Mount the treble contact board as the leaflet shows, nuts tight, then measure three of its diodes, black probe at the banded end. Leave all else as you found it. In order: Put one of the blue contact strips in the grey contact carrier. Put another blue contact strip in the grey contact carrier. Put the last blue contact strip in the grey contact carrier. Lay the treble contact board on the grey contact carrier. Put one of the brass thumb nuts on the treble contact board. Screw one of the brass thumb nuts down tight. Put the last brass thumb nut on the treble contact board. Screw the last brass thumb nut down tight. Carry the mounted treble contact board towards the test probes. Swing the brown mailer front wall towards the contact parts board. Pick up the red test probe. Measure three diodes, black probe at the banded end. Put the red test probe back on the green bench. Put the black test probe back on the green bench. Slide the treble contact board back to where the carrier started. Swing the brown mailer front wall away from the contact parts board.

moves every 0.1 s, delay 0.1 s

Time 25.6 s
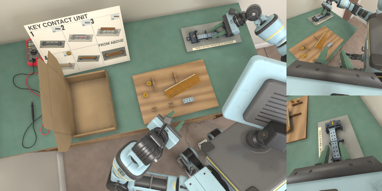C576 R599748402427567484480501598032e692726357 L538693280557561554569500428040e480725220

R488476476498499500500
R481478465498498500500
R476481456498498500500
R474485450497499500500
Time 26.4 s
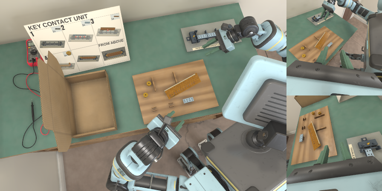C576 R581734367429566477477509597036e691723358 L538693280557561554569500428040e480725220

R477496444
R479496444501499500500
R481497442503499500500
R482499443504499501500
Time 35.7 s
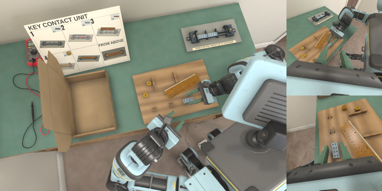C576 R561748309429568482475501597035e662730361 L538693280557561554569500428040e480725220

R500507500
R500503500
hold
hold
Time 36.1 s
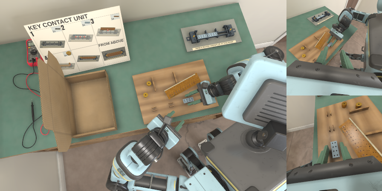C576 R561751309429568482476501597035e663732360 L538693280557561554569500428040e480725220

R500500500500500500483
hold
hold
hold
R500499501
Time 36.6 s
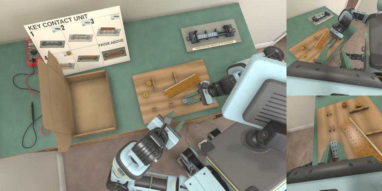C576 R561751309429568482475501597021e663732360 L538693280557561554569500428040e480725220

R500494501500500500497
R500489500
R500485499e498489503
R500488500e498489503
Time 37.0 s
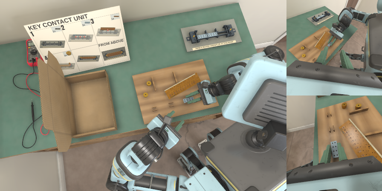C576 R561748309429568481475501597019e662730361 L538693280557561554569500428040e480725220

R500494500
hold
R500499500
hold
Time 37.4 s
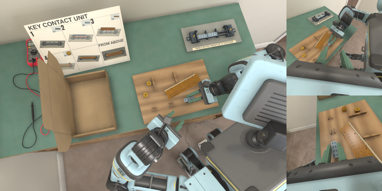C576 R561746309429568482475501597019e662728361 L538693280557561554569500428040e480725220

R500498501
R502491504
R504482510501500500500
R508478520502500500500
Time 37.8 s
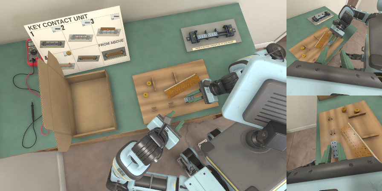C576 R562744310429568482475501597019e662727361 L538693280557561554569500428040e480725220

R513479531502500499500
R518482542502500499500
R521484549
R523488553501500499500
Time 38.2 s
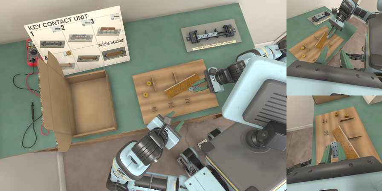C576 R567735323430569484475498597019e672721362 L538693280557561554569500428040e480725220

R525492554502500499500e537492494
R527495554501501500500
R529498553
R530503551498501500500
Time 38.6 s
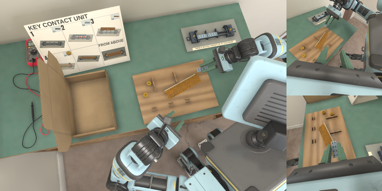C576 R579731350430570485476497597019e692718359 L538693280557561555569500428040e480725220

R531505550497502500500
R532506550498502501500
R533507550498502500500
R533507550e511497495
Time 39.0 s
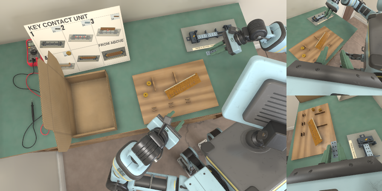C576 R593733373429569484478500598019e701719355 L538693280557561554569500428040e480725220

R531506549
R531507549501500499500
R529510546501500498500
R523514539
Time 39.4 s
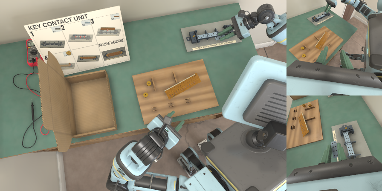C576 R606736395430569484479501598019e701719355 L538693280557561554569500428040e480725220

R518518531
R511520519501500499500
R505519510
R501512504
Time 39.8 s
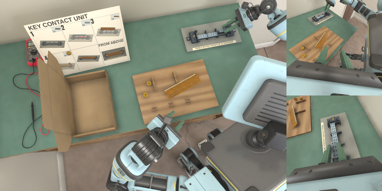C576 R613744406430570485479500598019e699721356 L538693280557561554569500428040e480725220

R500503501
hold
hold
R501505500500501497500
R502510500500501496500
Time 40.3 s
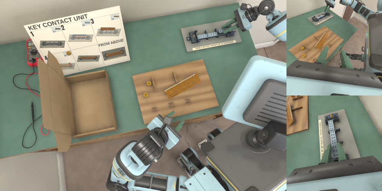C576 R613746407431571485479500598019e699721356 L538693280557561554569500428040e480725220

R502509499500500497500
R501506499
R500505500
R500504500
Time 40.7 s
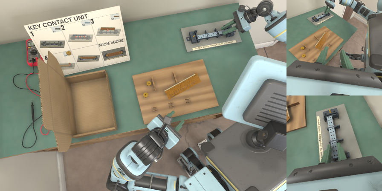C576 R614749407434573486480501598019e699722356 L538693280557561554569500428040e480725220

R499503500
hold
R499501500500500502500
R499500500499500504500
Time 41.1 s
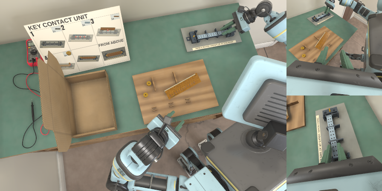C576 R613750407433573486480501598019e699723356 L538693280557561554569500428040e480725220

R500500500499500506500
R500501500499501506500
R501502500499500504500
hold
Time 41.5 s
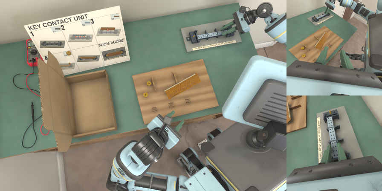C576 R613751407428568485480501598019e700724355 L538693280557561554569500428040e480725220

hold
hold
R500500500500500500513
hold
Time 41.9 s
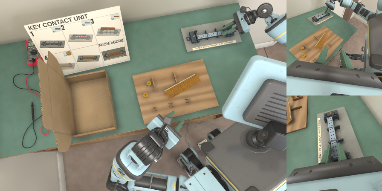C576 R614751407427567484480501598020e700724355 L538693280557561554569500428040e480725220

hold
hold
R499495498
R496485495
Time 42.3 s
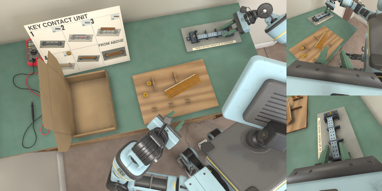C576 R614751407427567484479501598032e700724355 L538693280557561554569500428040e480725220

R490477488500499500540
R482475478500497500540
R473479467500496500540
R465486458501495500528e497496502
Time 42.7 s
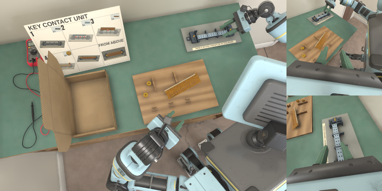C576 R609742401428567483478501597047e700722355 L538693280557561554569500428040e480725220

R461492454501495499500e492498504
R461497453501495498500e486501506
R460501452501495498500e482502507
R460503451501495498500e478501508
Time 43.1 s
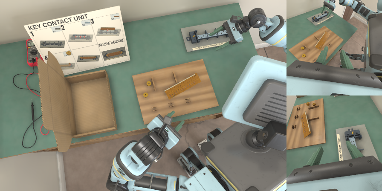C576 R591738379431569478470499595075e694722358 L538693280557561554569500428040e480725220

R461503451501495498500e475502508
R462502450501494498500e469501509
R463500449500493498500
R466497451500493499500
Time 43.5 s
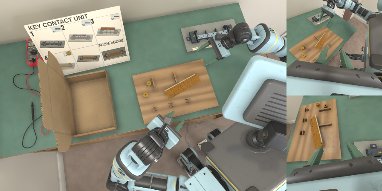C576 R576740359435571474463499593075e685722360 L538693280557561554569500428040e480725220

R470497455500494499500
R474498460500495499500
R479499467500495500500
R484500476499496500500
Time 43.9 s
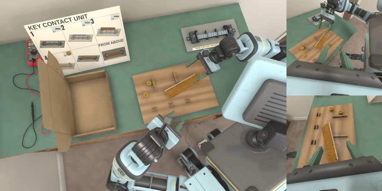C576 R563739339439573469454500589075e670722362 L538693280557561554569500428040e480725220

R490500485
R496500494500499500500
hold
hold
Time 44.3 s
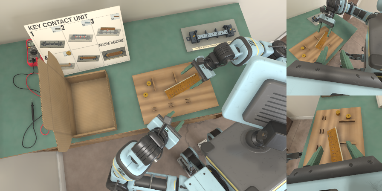C576 R558739331440572466451500587075e664722362 L538693280557561554569500428040e480725220

R500510498500500501493
R499520497500499501500
R499526496
R499526496e503512497
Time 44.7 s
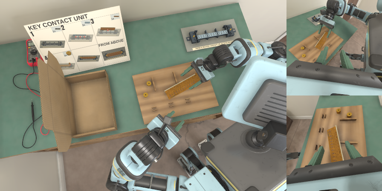C576 R558744330440572465450500587068e664727362 L538693280557561554569500428040e480725220

R500522497e504508498
R500515500e502507498
R500509500e502504499
hold
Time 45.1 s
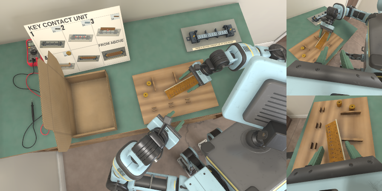C576 R558753329440572465450500587068e666730361 L538693280557561554569500428040e480725220

R500500500
hold
hold
R500502500
R500505500
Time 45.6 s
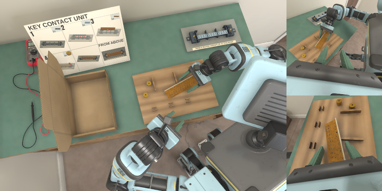C576 R558753329440572465450500587068e666729361 L538693280557561554569500428040e480725220

R500506500
R500506500
R500500500
hold
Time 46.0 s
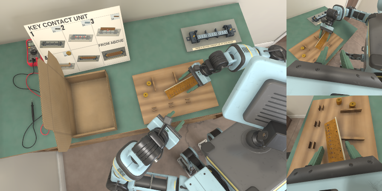C576 R558754329440572465450500587068e666730361 L538693280557561554569500428040e480725220

hold
hold
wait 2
R500500500500500500460
R500500500500500501460
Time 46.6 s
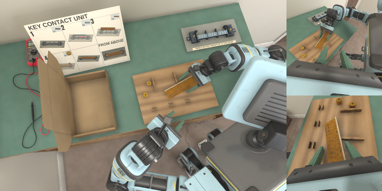C576 R558754329440572465450500587066e666730361 L538693280557561554569500428040e480725220

R500500500500500501460
R500500501500500500490
R500499501500500500490
R500495500500500500490
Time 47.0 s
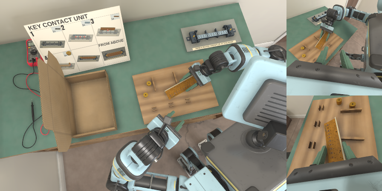C576 R558754329440572465450500587050e666730361 L538693280557561554569500428040e480725220

R500489500
R500480499
R500476499
R500485500
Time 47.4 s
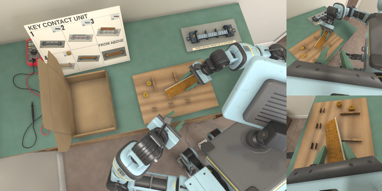C576 R558749329439572465450500587050e665728361 L538693280557561554569500428040e480725220

hold
hold
R502490504499499500500
R506480509
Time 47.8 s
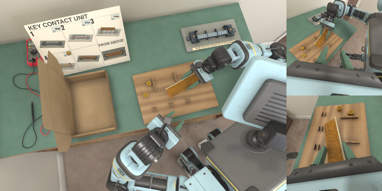C576 R558745329440572465450500587050e665726362 L538693280557561554569500428040e480725220

R512478519499500499500
R519481531498501498500
R525487542497501498500
R530493549497501498500
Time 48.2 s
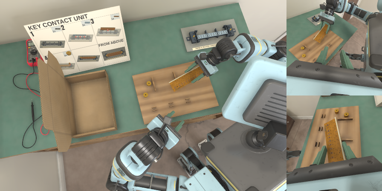C576 R563737338441572464450502586050e668722362 L538693280557561554569500428040e480725220

R531497551495503498500
R531499552493506499500e523497497
R531501552492508500500
R532501553491510501500
